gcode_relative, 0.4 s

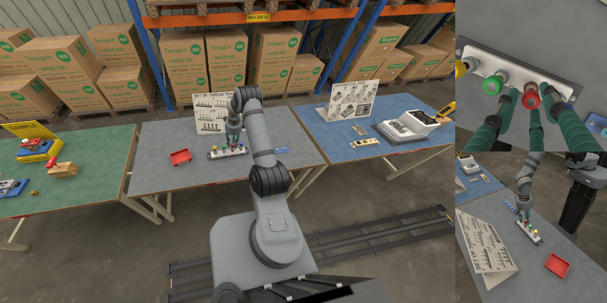R 650 1 98, 0 0 -100, 91 -41 0, 39. Camera 13 156 880, 60 -11 -80, -18 -98 0

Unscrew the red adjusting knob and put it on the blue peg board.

G91 G1 X0.0 Y0.0 Z0.0 A-0.4 B0.1 C-0.4 S22.0
